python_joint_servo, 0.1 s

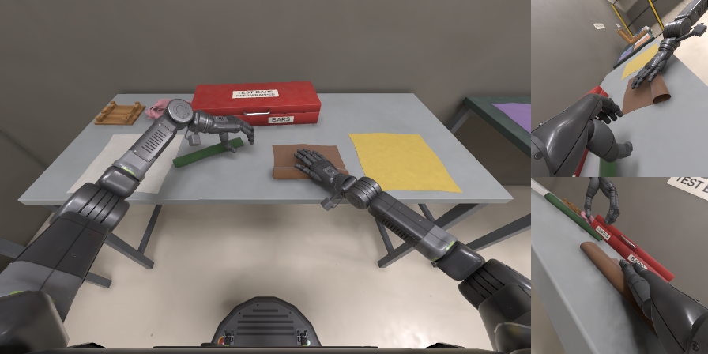R joints 30 44 -48 96 36 -21 15, 547 -158 827, 41 26 -88, 75 46 48, 28, tips 56 105 73, 27 143 96, 4 153 102, -18 145 98, -40 123 85. L joints 60 25 -46 64 95 -61 -54, 608 81 937, 12 -33 -94, -32 88 -35, 50, tips 15 -14 124, 21 -79 125, 4 -80 125, -13 -80 122, -27 -82 109. Torso joints 309. Base. Head 0 49. Camera 84 0 1395, 64 0 -77, 0 -100 0
right.servo_j([0.526, 0.762, -0.829, 1.677, 0.628, -0.375, 0.268])
right.gripper.move(0.028)
right.move_thumb(0.056, 0.105, 0.073)
right.move_index(0.027, 0.143, 0.096)
right.move_middle(0.004, 0.153, 0.102)
right.move_ring(-0.018, 0.145, 0.098)
right.move_little(-0.040, 0.123, 0.085)
left.servo_j([1.046, 0.437, -0.799, 1.116, 1.653, -1.072, -0.944])
left.gripper.move(0.050)
left.move_thumb(0.015, -0.014, 0.124)
left.move_index(0.021, -0.079, 0.125)
left.move_middle(0.004, -0.080, 0.125)
left.move_ring(-0.013, -0.080, 0.122)
left.move_little(-0.027, -0.082, 0.109)
torso.move(0.309)
base.move(0.000, 0.000, 0.000)
head.move(0.000, 0.849)

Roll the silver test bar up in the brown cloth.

right.servo_j([0.564, 0.745, -0.859, 1.628, 0.652, -0.368, 0.246])
right.gripper.move(0.030)
right.move_thumb(0.055, 0.103, 0.076)
right.move_index(0.027, 0.144, 0.097)
left.servo_j([1.047, 0.437, -0.799, 1.114, 1.653, -1.073, -0.945])
left.move_thumb(0.015, -0.015, 0.124)
left.move_middle(0.004, -0.079, 0.125)
